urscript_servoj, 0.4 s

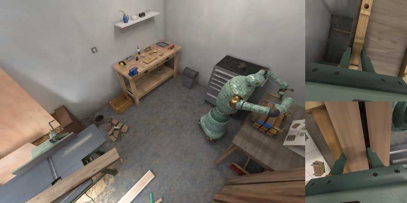R joints 120 4 -100 87 139 -99 21, 470 42 978, 0 0 -100, -100 1 0, 59. L joints 85 88 -90 93 103 -61 -159, 486 558 838, 37 -1 -93, -1 -100 0, 28. Torso joints 247. Base. Camera 156 -1453 2236, -51 41 -75, 69 72 -8
servoj([2.0889, 0.0746, -1.7517, 1.5242, 2.4177, -1.7231, 0.3660]) # right
rq_move(119) # right
servoj([1.4872, 1.5383, -1.5688, 1.6191, 1.7984, -1.0599, -2.7677]) # left
rq_move(190) # left
set_torso([0.247])
set_base([0.000, 0.000, 0.0000])

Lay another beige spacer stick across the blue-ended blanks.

servoj([2.0889, 0.0740, -1.7520, 1.5255, 2.4175, -1.7223, 0.3672]) # right
servoj([1.4873, 1.5393, -1.5687, 1.6211, 1.7983, -1.0609, -2.7662]) # left
rq_move(255) # left
set_base([0.000, 0.000, 0.0001])
